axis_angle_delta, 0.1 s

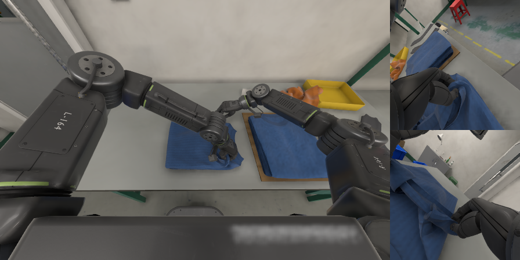R 546 -132 210, 0 30 -95, 0 95 30, 0, tips 11 39 102, 18 48 106, 3 54 105, -10 45 102, -23 45 92. L 339 -113 209, 0 20 -98, 0 98 20, 0, tips 14 -48 98, 17 -60 105, 3 -58 105, -11 -56 102, -23 -56 92. Base. Head 0 54. Camera 127 -2 704, 58 0 -82, 0 -100 0

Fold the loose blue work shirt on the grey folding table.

right position: 0.0 -0.2 -0.6; rotation: -0.94 0.04 0.33 1.5; thumb: 0.6 2.5 -1.5; index: -0.2 -2.2 -1.0; middle: 0.1 -0.7 -0.2; ring: 0.0 0.0 0.0; little: 0.0 0.0 0.0
left position: 0.0 -0.2 -0.6; rotation: -1.00 0.07 0.00 0.9; thumb: 0.2 -1.2 -0.8; index: 0.0 1.7 -0.5; middle: 0.0 0.9 -0.3; ring: 0.0 0.1 0.0; little: 0.0 0.0 0.0
base: 0.0 0.0 0.0
